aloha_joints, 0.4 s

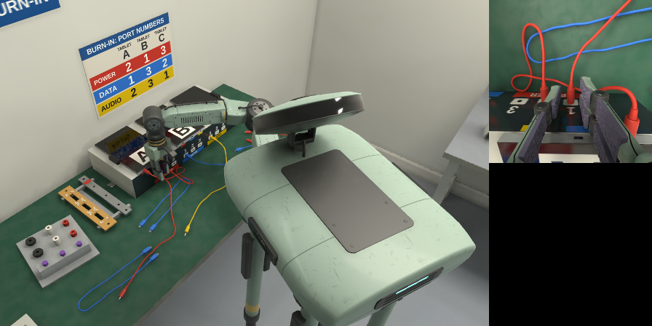R joints 25 106 -85 100 106 -92 51, 671 230 69, 0 0 -100, -43 90 0, 27. Torso joints 594. Base. Camera -450 467 1125, 66 -34 -67, -45 -89 1
[0.429, 1.852, -1.489, 1.752, 1.858, -1.598, 0.891, 0.22, 0.594, 0.000, 0.000, 0.000]

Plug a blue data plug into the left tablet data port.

[0.453, 1.947, -1.387, 1.685, 1.965, -1.698, 0.840, 0.22, 0.595, 0.000, 0.000, 0.000]
